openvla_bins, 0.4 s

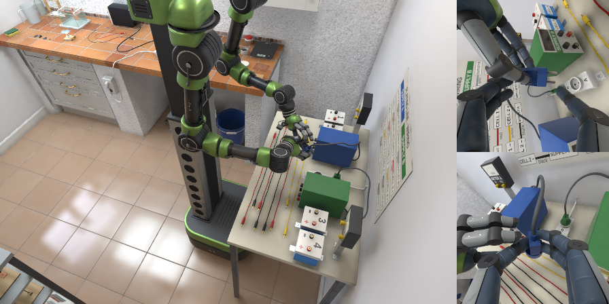R 338 -15 1269, 75 7 66, 26 88 -40, 10, tips 0 -12 144, 12 15 147, -12 15 146. L 340 -40 1298, 42 84 -36, -3 41 91, 69, tips 0 47 146, 12 -39 147, -12 -40 147. Base. Camera 1180, -4 -65 -76

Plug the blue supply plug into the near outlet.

132 133 135 105 142 161 0 128 127 129 128 128 127 128 127 127 136 105 133 127 127 124 131 128 125 128 128 128 128 128 128 128 128 128 128
